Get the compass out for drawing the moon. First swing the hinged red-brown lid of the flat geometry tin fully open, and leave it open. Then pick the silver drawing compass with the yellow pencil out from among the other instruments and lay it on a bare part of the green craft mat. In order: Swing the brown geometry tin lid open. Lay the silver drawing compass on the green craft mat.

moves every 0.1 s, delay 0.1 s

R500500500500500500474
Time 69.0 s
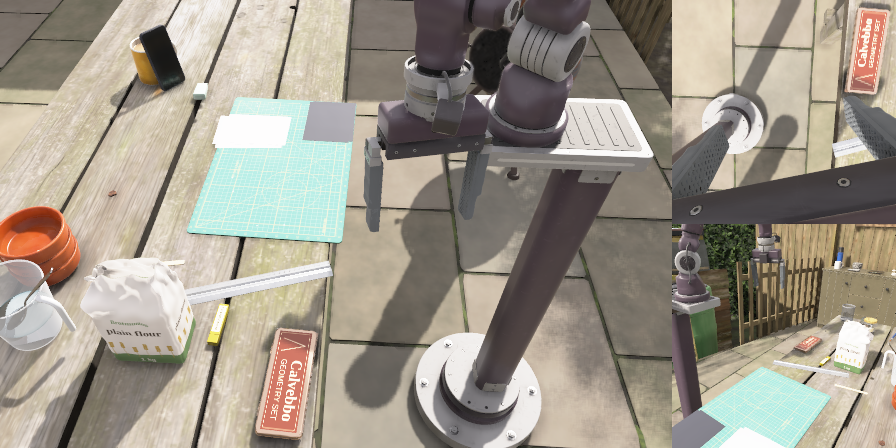C548 R526625361500599484402497479110e559518405

R492510498496502499500
R479526496491504499500
R468537495487506499500
R464540495485507499500
R464540495484507499500
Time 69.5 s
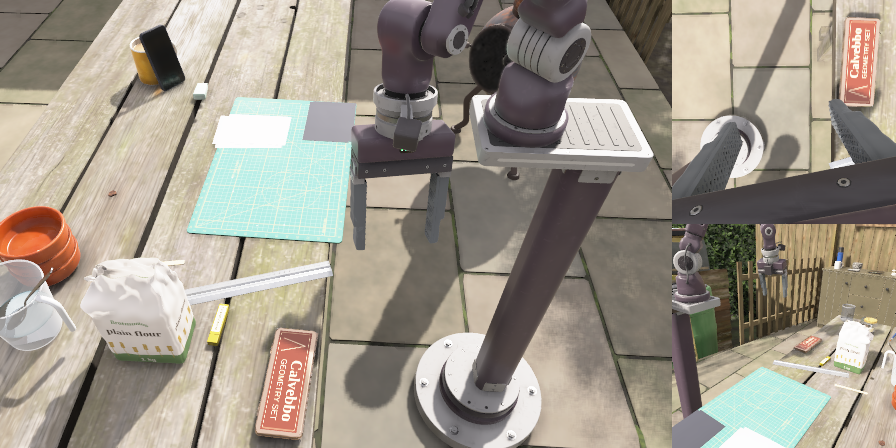C548 R517636360501596472401496485084e549521402

R464539495484507499500
R463539494484507499500
R463539494484508499500
R463539495484508499500
R463538495485508499500
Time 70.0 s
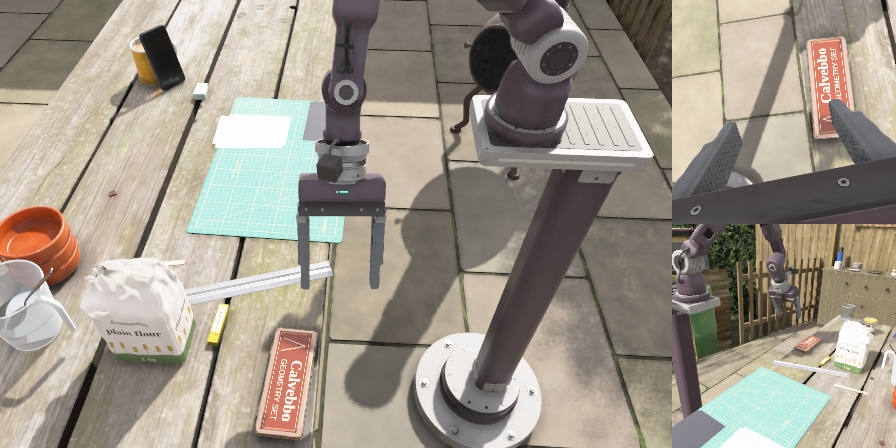C548 R499656356499585448400497498084e514540413

R463538495484507499500
R463539495484507500500
R471530497488506500500
R485515499494504500500
hold
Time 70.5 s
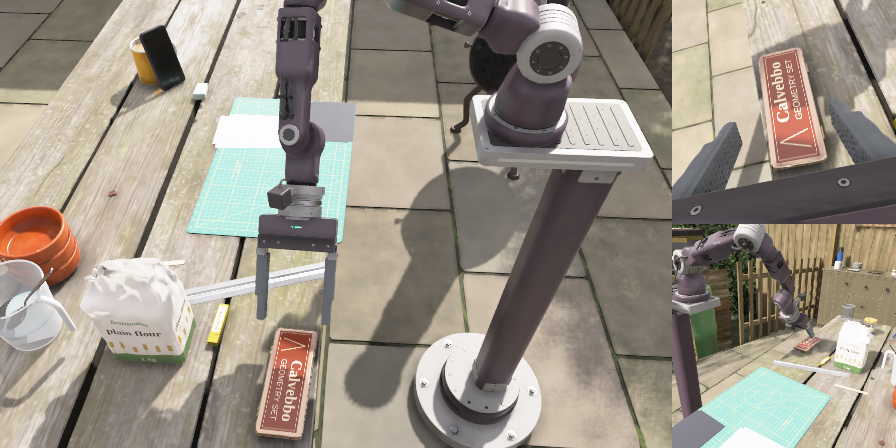C548 R483673354494571430400500509084e495573435

hold
R500502497499500501500
R499510486497500502500
R497519474495500504500
R497524468494500505500
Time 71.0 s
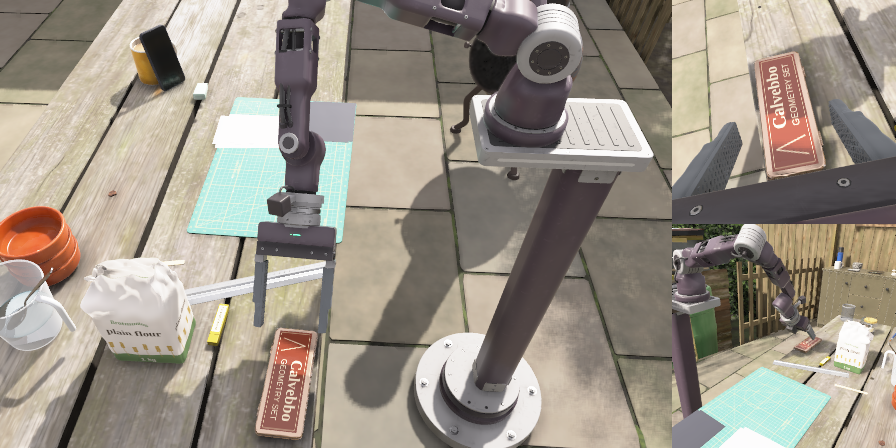C548 R483676351492569428400499510084e493578436

R497525468494501505500
R498524474e495536487
R499521483498500501496e497524486
R499515490e499515490
R499509496e500510496
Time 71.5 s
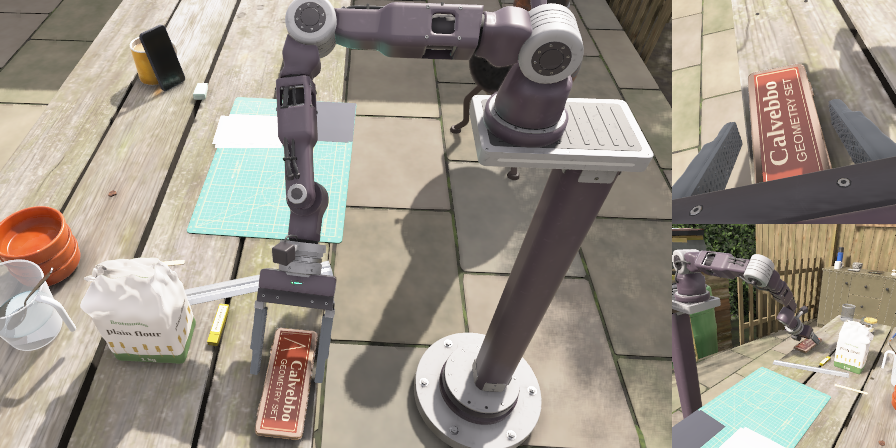C548 R482687338489564424401495510084e490597431

R500504499
hold
hold
R500500500501500500495
hold
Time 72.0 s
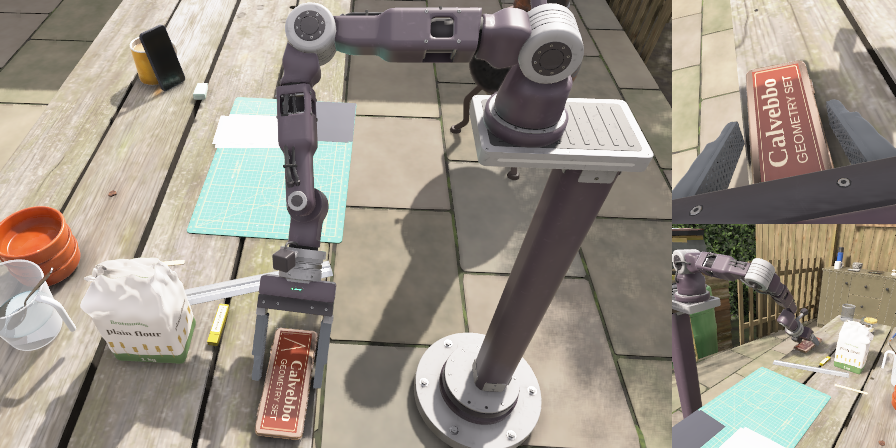C548 R481689338489564424401495510075e490600430

R500500500500500500495
hold
R500500500500500500495
hold
R500500500500500500495
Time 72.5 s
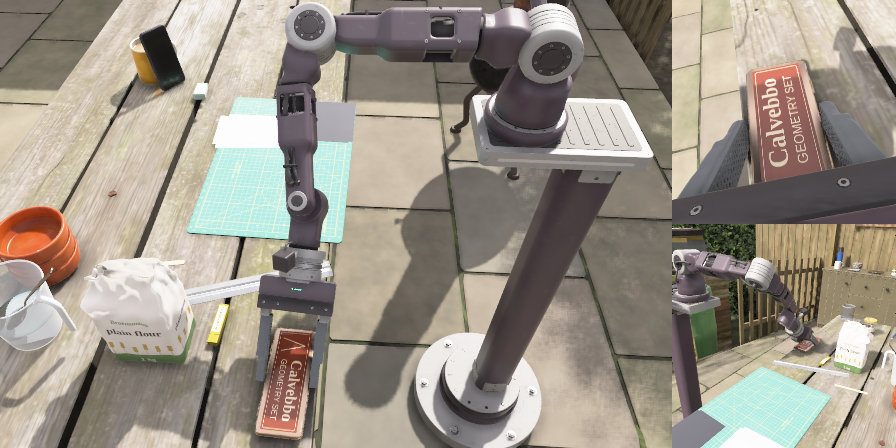C548 R482689338489564424401494510067e490600429

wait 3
R500495499502504514500
R500489499504508528500
R499485499507512538500
R497485499509514540500
R498486500508516531500
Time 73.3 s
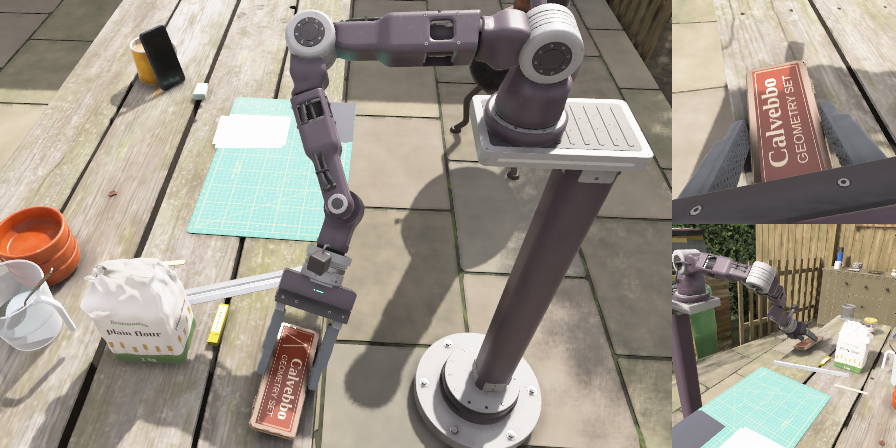C548 R481686338462560429409464518067e490603427

R498490501504517517500
R499491500497517495500
R500489499489516478500
R501486499483511467500
R500485500481505466500
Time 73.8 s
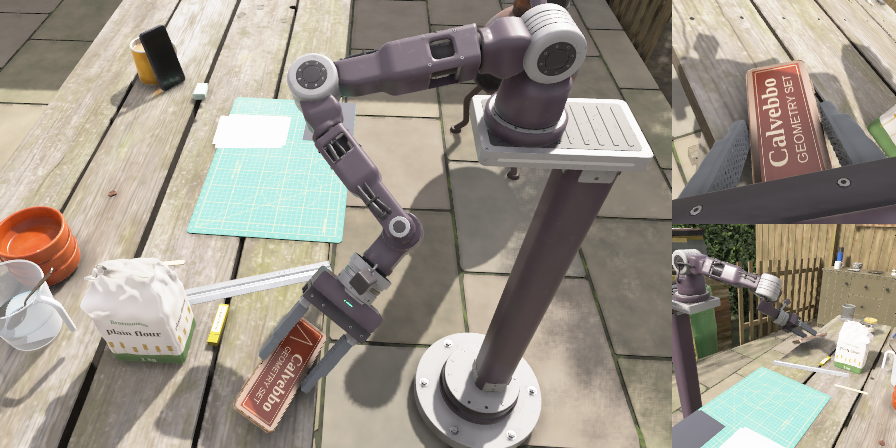C548 R481680338437556446422451540067e491611417

R499504500482501472500
R499530500486499479500
R500518501491499486500
R500485502494499491500
R499487501496500492500
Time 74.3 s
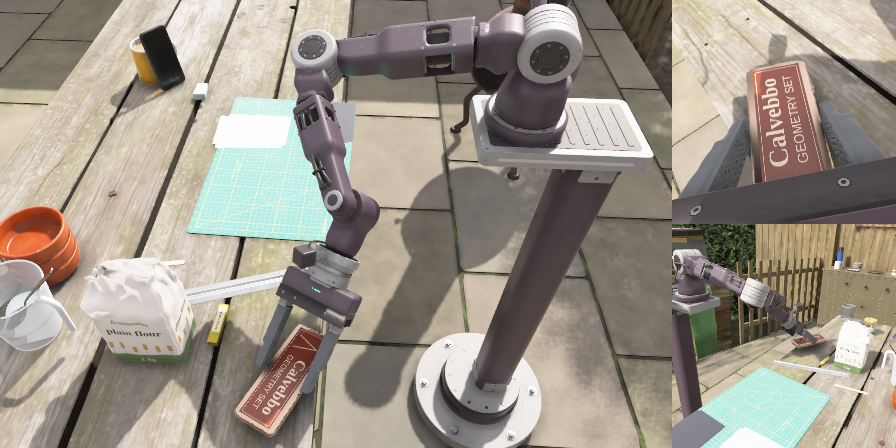C548 R481684338462563433413500550067e492612435

R498516500495500492500
R499526501493500488500
R499512502491500484500
R497499503489500482500
R496495503489500481500
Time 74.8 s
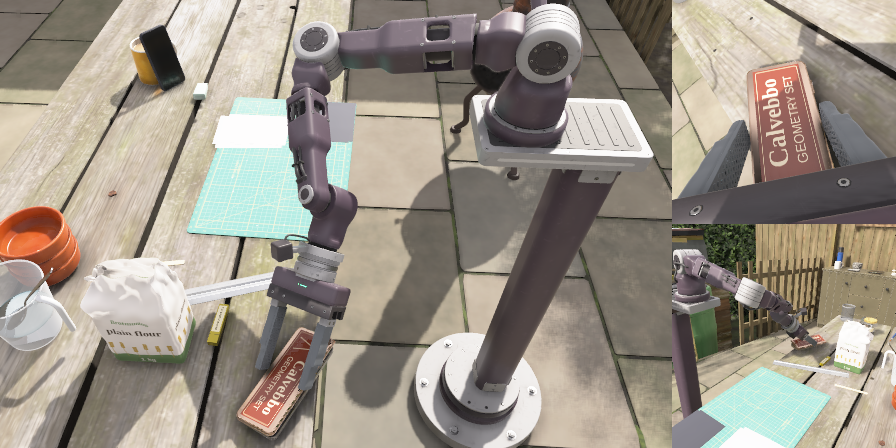C548 R480686338474562426415522549067e492611439

R496494503489499481500
R496494503489499481500
R495495503489500481500
R495496503489500481500
R495496503489500481500
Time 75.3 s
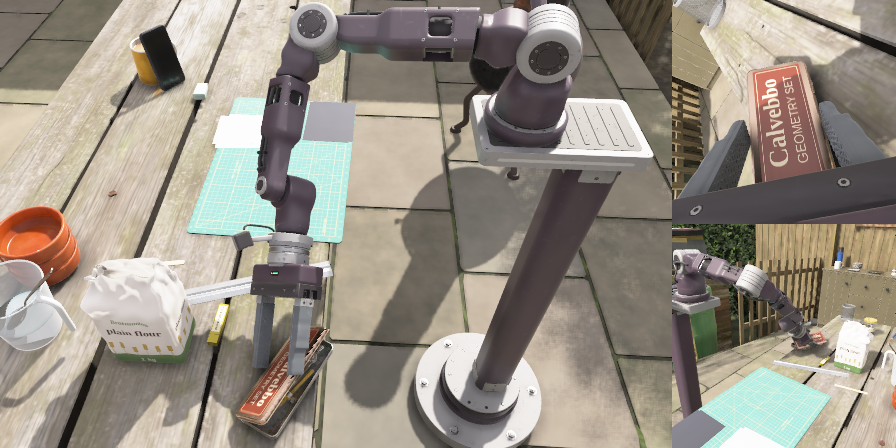C548 R478683339494552415429558540067e491603437

R495496503488500481500
R495497503488500481500
R495498503489500482500
R494499503489500482500
R494499503489500482500
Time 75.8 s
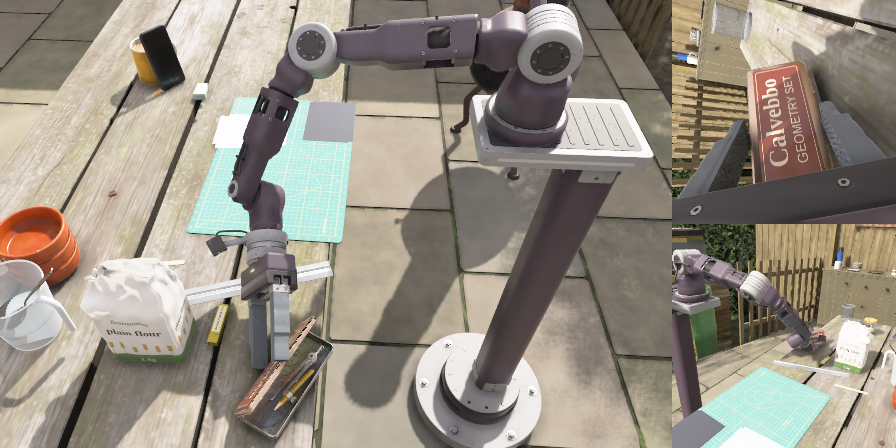C548 R475682341509534406453584526067e491610433

R496499503492500487500
R498500501496501494500
hold
hold
hold
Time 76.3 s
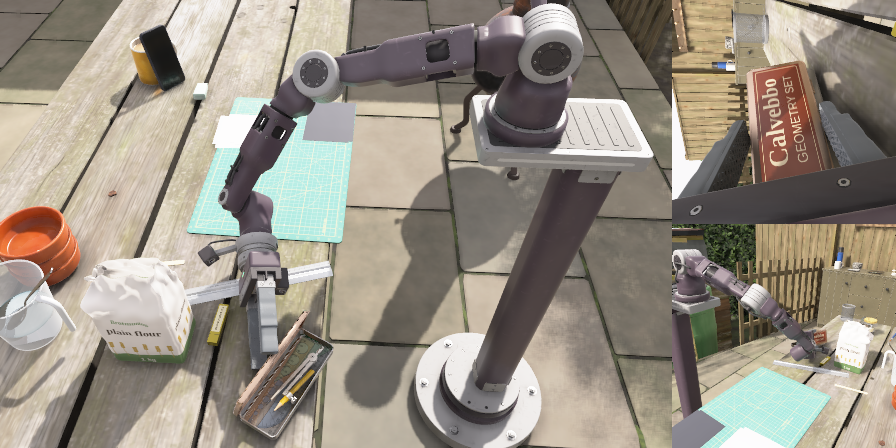C548 R473681342514521403470594517067e492618431

R500499500500500500510
R500499500500500500507
R500500500
hold
R500499501502500503500
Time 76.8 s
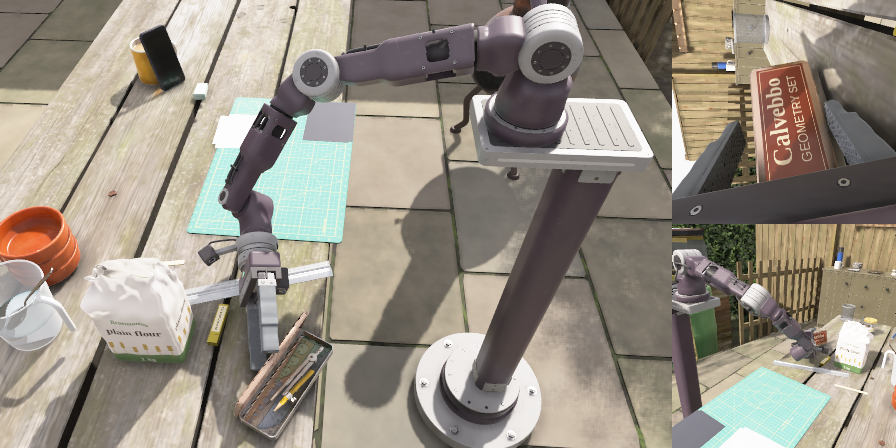C548 R473681342514522403470594517077e492618431

R496496503508500513500
R493492504515499524500
R493488504522497533500
R495485502527496538500
R499485500530496540500
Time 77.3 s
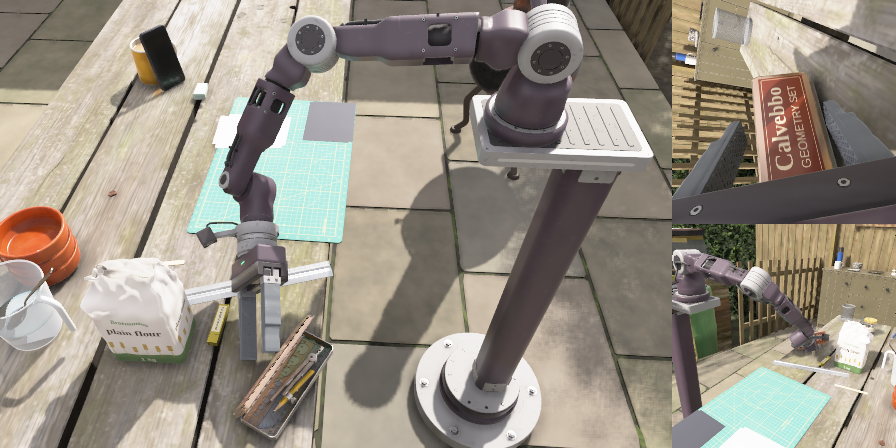C548 R471679343506541409445577531074e490602433

R503488497532497539495
R510495494532497535500e506459466
R514500492528498529500e505475456
R512504491516499517495e502492466
R506506495
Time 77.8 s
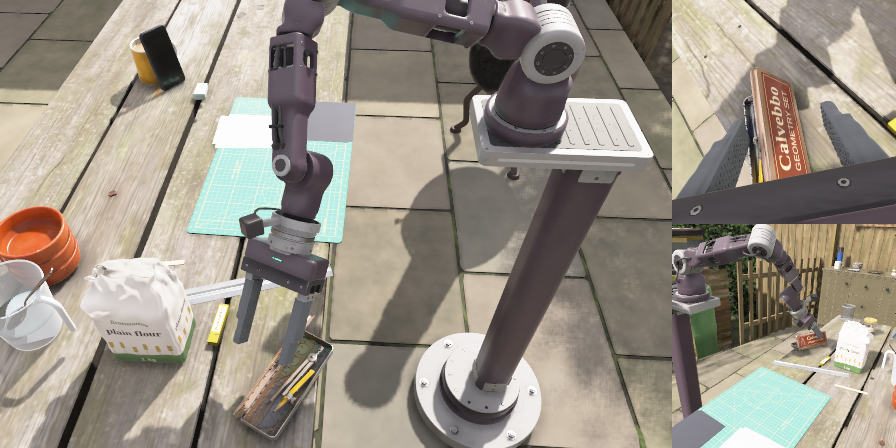C548 R474674341472575440413507549069e493577421

R496504502501501500495
R486500508
R478501513500500500495
R475505515
R477510514500500500495
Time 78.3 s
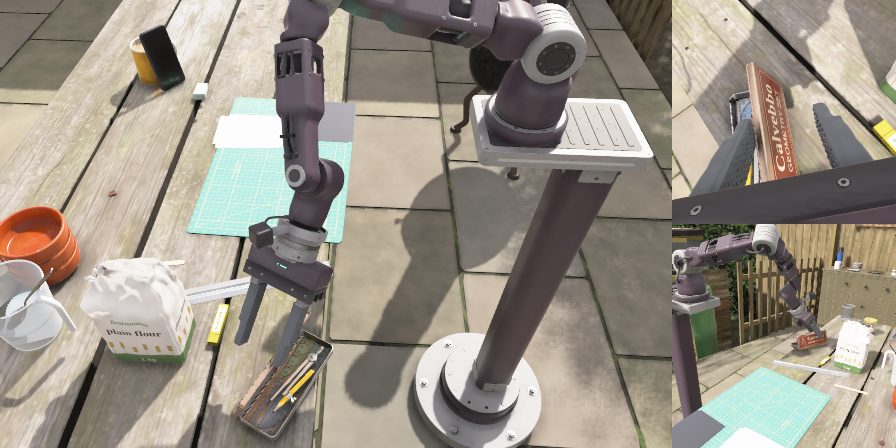C548 R471675343467576444413500550056e493576419

R481514511
R485516509500500500495
R489516507
R492514505500500500495
R494507504
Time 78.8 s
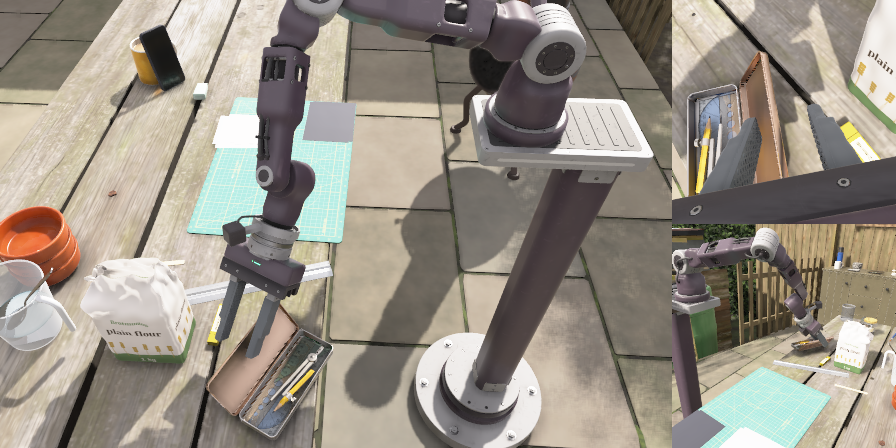C548 R462682348468576444413500549046e492581421

R495490503500501500495
R500477501501501500504
R515480496502500499500
R530491490503500498500
R539497487503500498500
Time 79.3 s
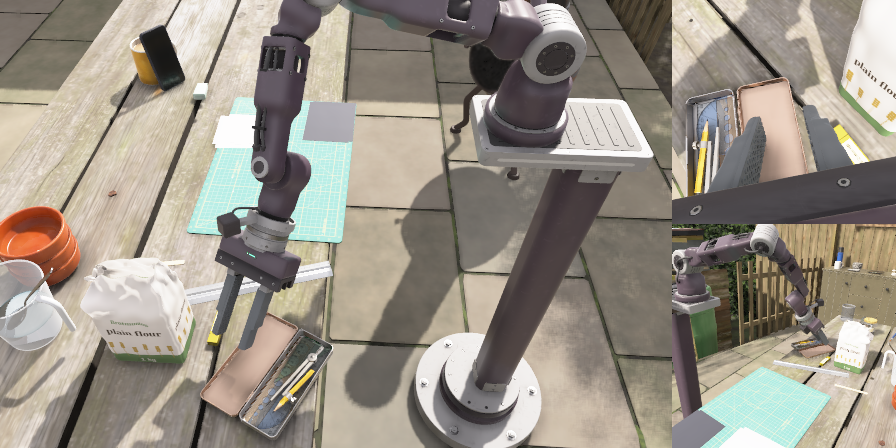C548 R462678349468577445413500550045e493576419

R540498487503500498500
R540498487504500498500
R535499488504500498500
R522499493
hold
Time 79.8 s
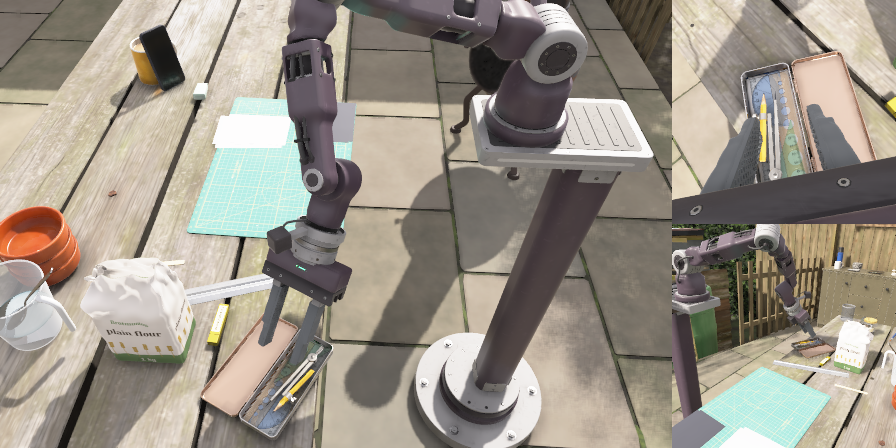C548 R481676343470581450414499550045e494573413

R501500499500499499500
hold
R500500500
hold
hold
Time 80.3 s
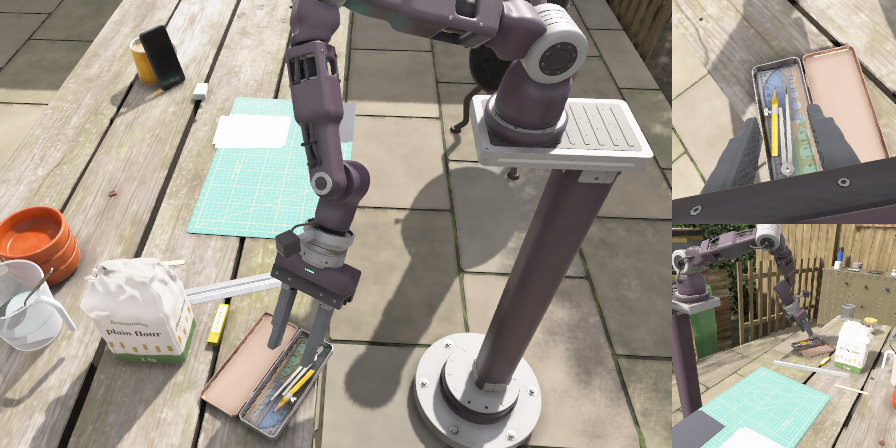C548 R483676342471582450413500550045e495573412

R494508488500505500496
R487515477500510500500
R484519470500513500500
R484519472500513500500
R490519482500509500496
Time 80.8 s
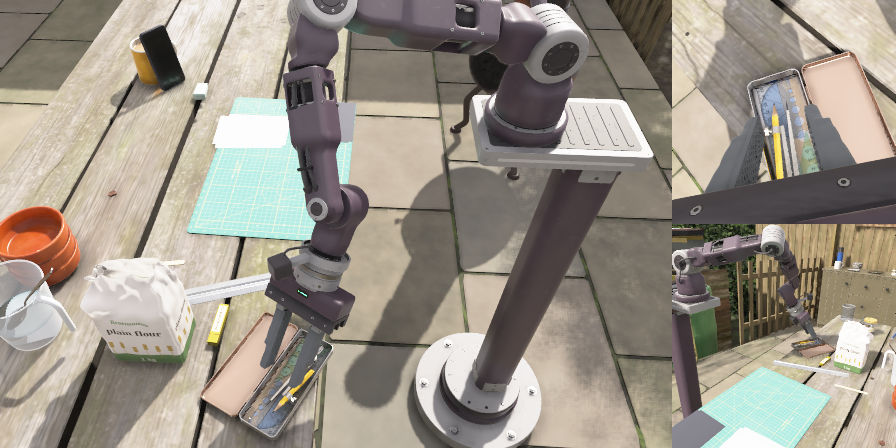C548 R479681335466582454419500559041e495579404

R496519492
R499516499499501500496
R500513500
R500508501500500500496
R500505500
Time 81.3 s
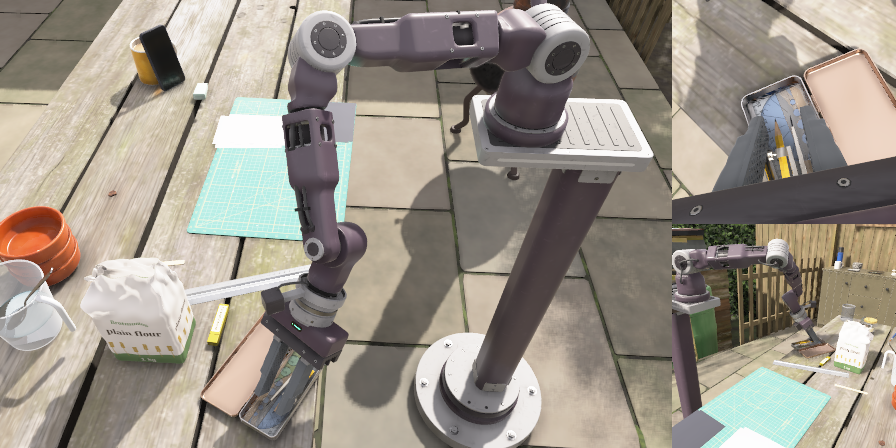C548 R477690330463582456424500565033e494588398

hold
hold
hold
R500500500500500500496
hold
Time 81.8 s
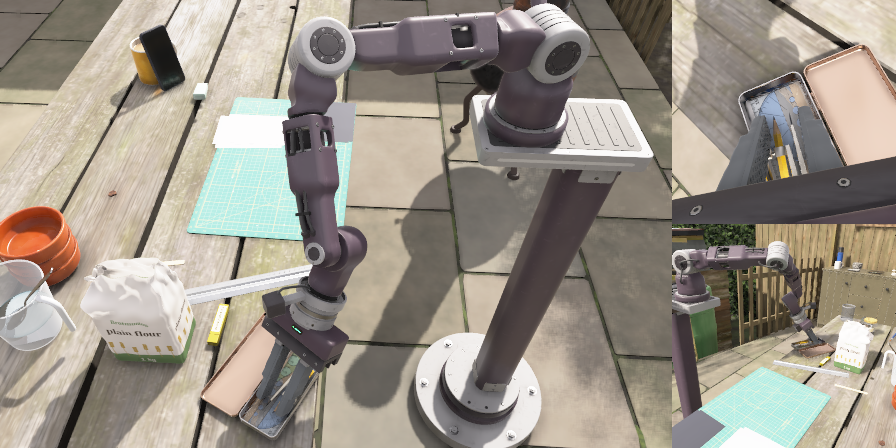C548 R477691330463582456424500565029e494589398

R500500500500500500496
hold
R500500500500500500496
hold
R500500500500500500496
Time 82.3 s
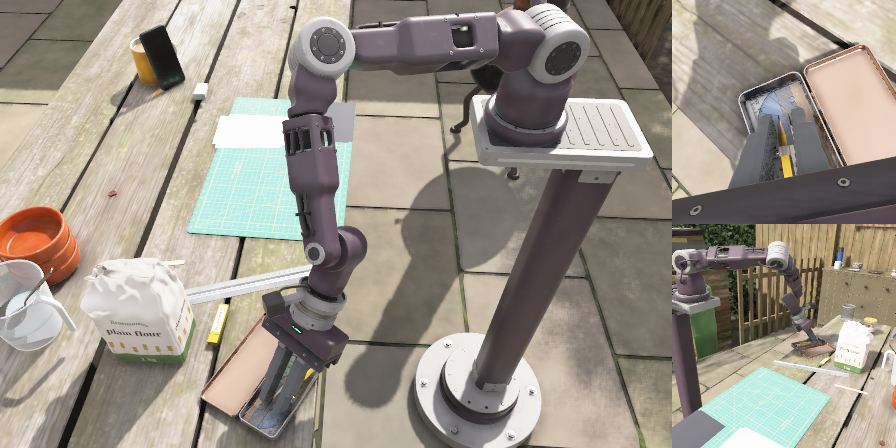C548 R477691330463582456424500565017e494589398

hold
R500497500
R500491500500500500506
R501480501
R502466503
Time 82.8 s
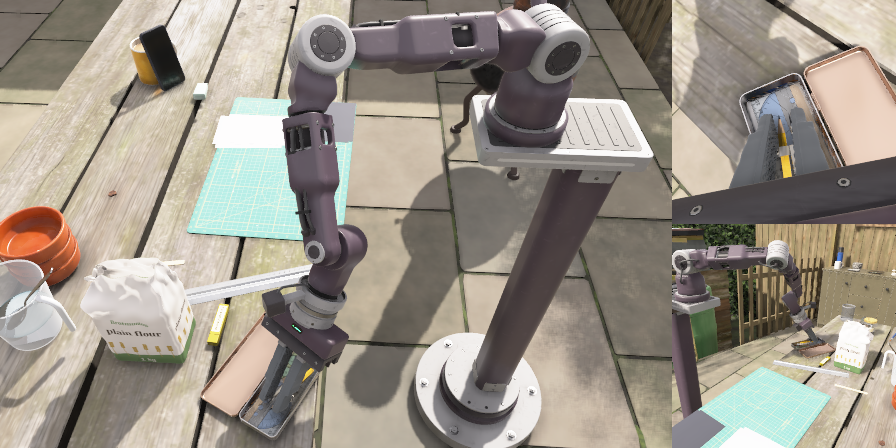C548 R477690330463582456424500565016e494588398

R503466503
R502481502
hold
hold
R497494522500503500500
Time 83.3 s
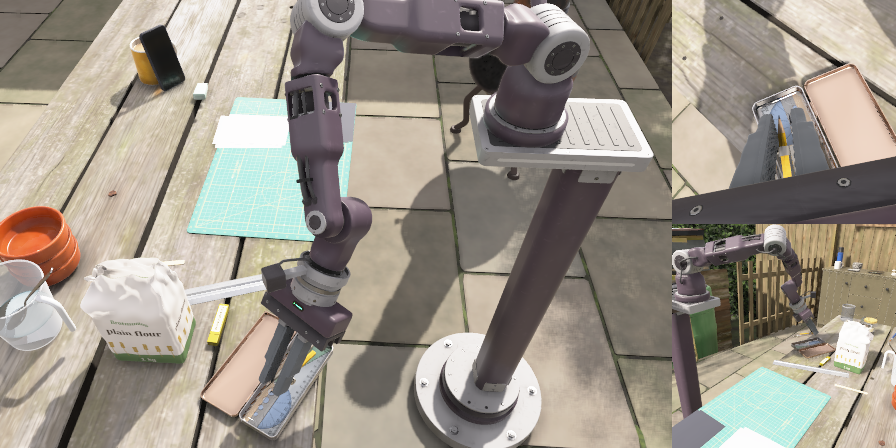C548 R478679331463582456424500565016e496577400

R496489544500507500500
R494488559500509500500
R494491559500510500500
R494493559501510500500
R494495560501510500500
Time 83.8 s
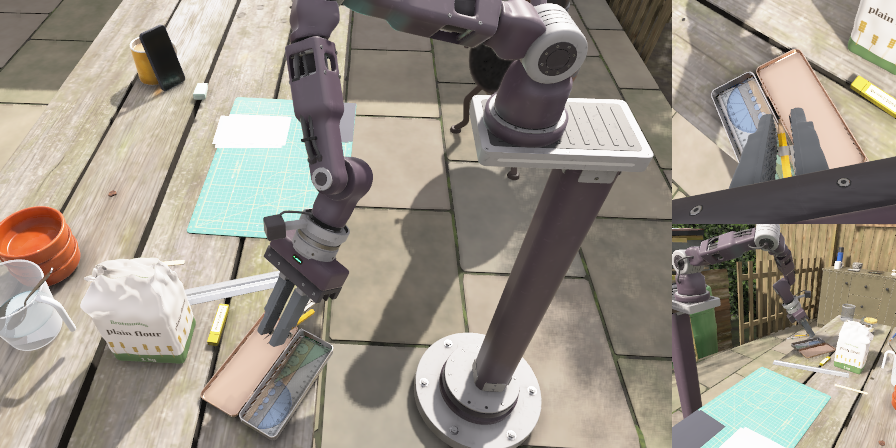C548 R475674351458581460431500573016e494573416

R493497560501510500500
R492499560500511499500
R492501560500511500500
R492503560501511500500
R491507559501510500500
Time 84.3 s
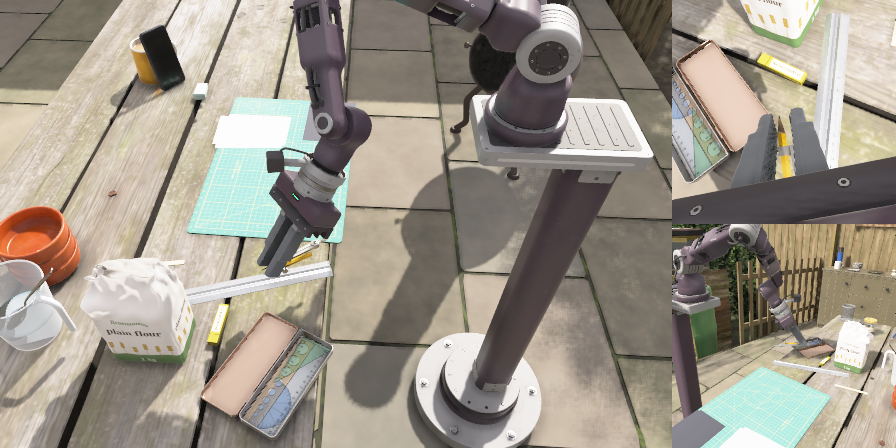C548 R471673381452581468445501584016e497570440

R491510559500510500500
R490513559500510501500
R491515557500511501500
R490517557500511501500
R491519554500510501500
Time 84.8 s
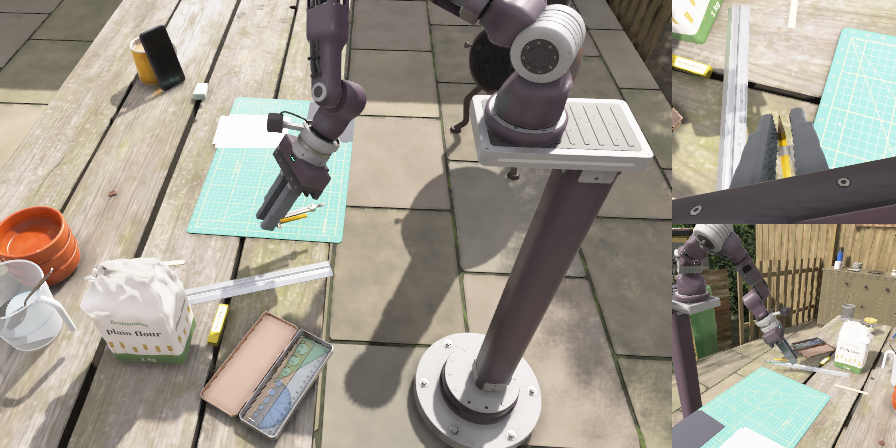C548 R466678410447581476460501592016e503573461

R494523538501506500500
R497525521
R499521507
R500515502
R500509500
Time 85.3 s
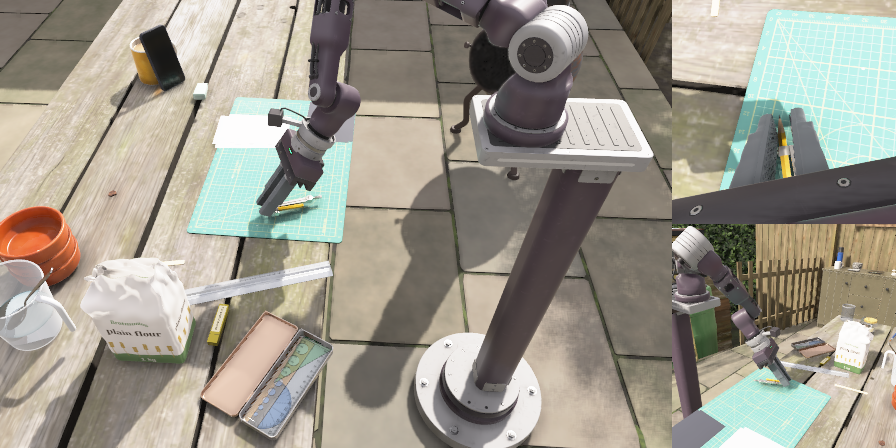C548 R463689426444581481469500595016e507583472

R500505500
hold
hold
R500501500500500500522
hold
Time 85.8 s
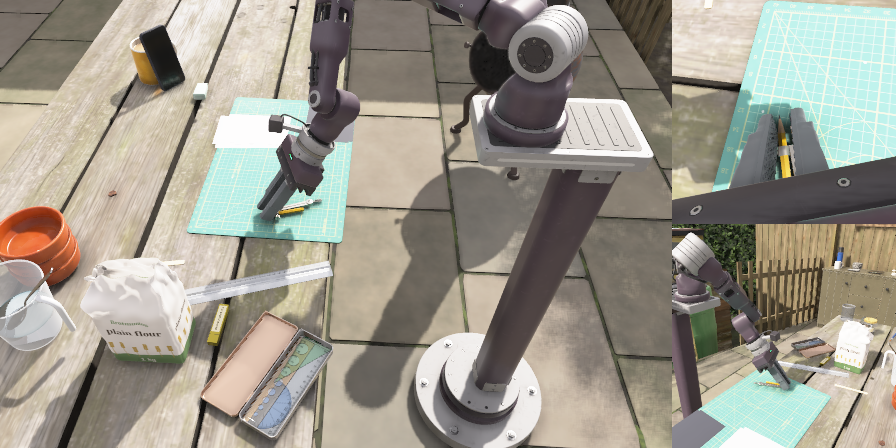C548 R463691426444581482469500595016e507586473

hold
hold
R500498500500500500507
R500490500
R501479500500500500515
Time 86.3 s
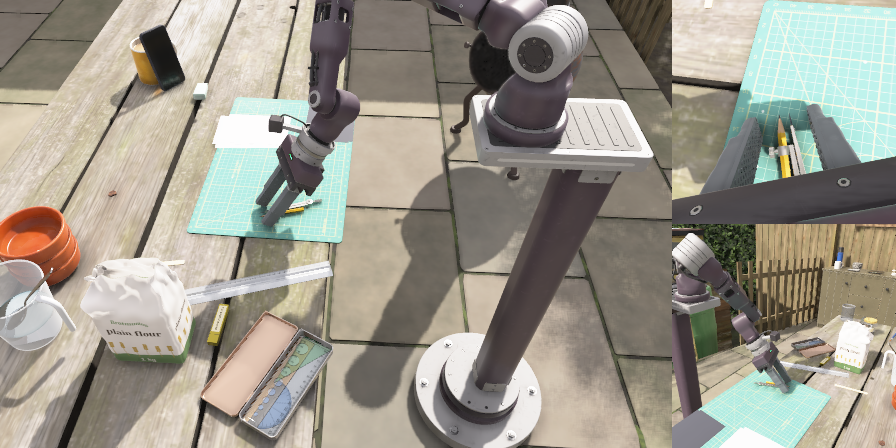C548 R463691426444581482469500595045e507586473

R509466502e510464499
R518457506e518456502
R527457509e525456507
R531463509e527462509
R522478506e519477506
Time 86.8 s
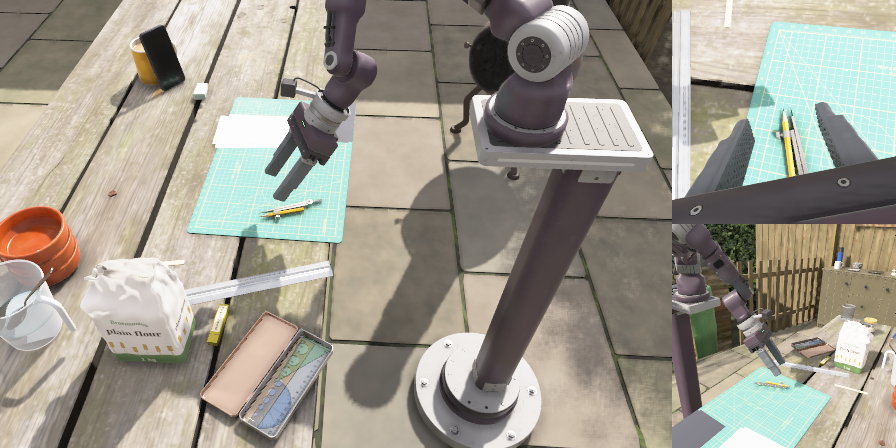C548 R471673429444581482469500595060e513569473

R509492503e508491502
Re501499500
R500500500
hold
hold
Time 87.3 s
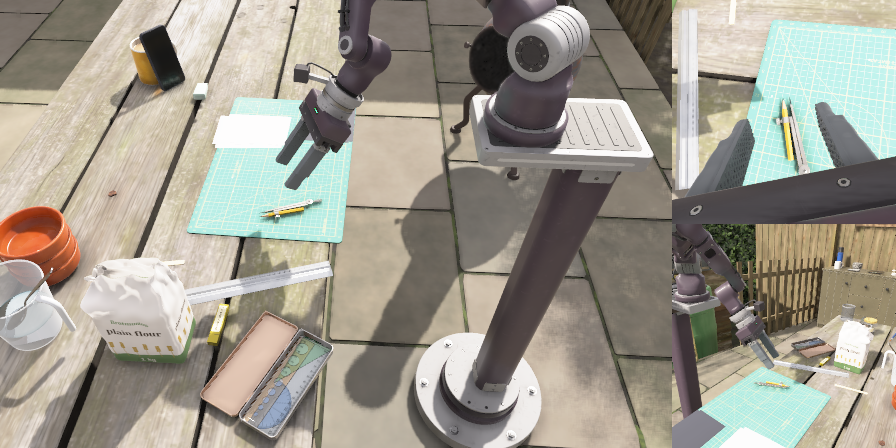C548 R475669430444581482469500595060e518563475

hold
hold
hold
hold
hold
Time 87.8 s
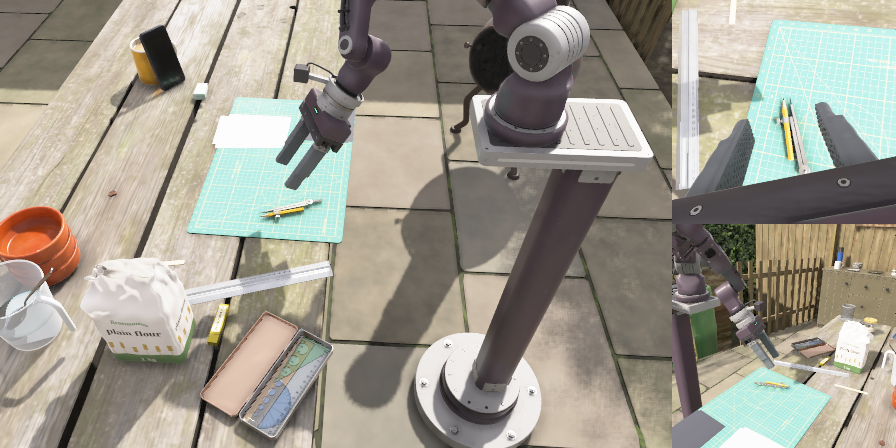C548 R475669430444581482469500595060e518562475

done
